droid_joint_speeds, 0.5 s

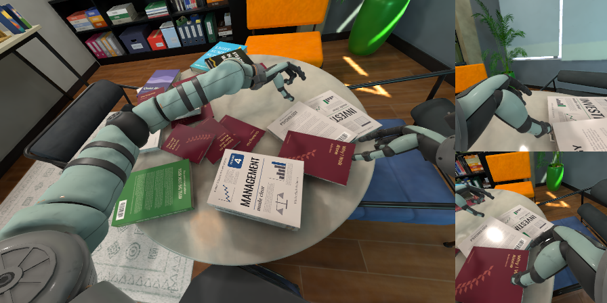R joints 66 69 -31 132 85 -84 135, 533 -112 819, 0 72 -70, 92 -28 -29, 40, tips 13 3 105, 12 75 106, 5 37 63. L joints 81 53 -50 85 97 -30 39, 710 43 815, 2 -75 -66, -92 24 -30, 41, tips 13 -3 104, 12 -76 105, 5 -36 62. Torso joints 68. Base. Head 24 36. Camera 275 34 1133, 45 32 -83, 37 -92 -16

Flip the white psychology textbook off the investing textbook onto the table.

[-0.13, -0.05, -0.03, -0.01, -0.17, 0.08, -0.05, 0.50, 0.000, 0.000, 0.000, 0.000, 0.000, 0.000, 0.000, 0.000, 0.000, -0.08, -0.06, 0.01, -0.05, 0.00, 0.05, -0.13, 0.49, 0.000, 0.000, 0.000, 0.000, 0.000, 0.000, 0.000, 0.000, 0.000, 0.000, 0.000, 0.000, 0.000, 0.00, 0.00]
